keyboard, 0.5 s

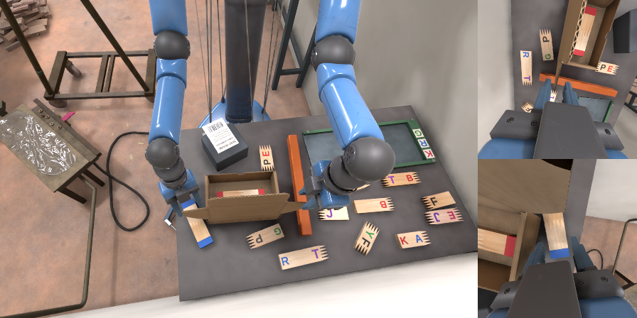R -124 761 198, 18 93 -33, -88 0 -47, 53. L 187 596 176, -19 98 -2, -10 0 100, 26. Base. Camera 1662, 3 90 43, 100 -3 0

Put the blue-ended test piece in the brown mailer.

R> d1 f19 s3
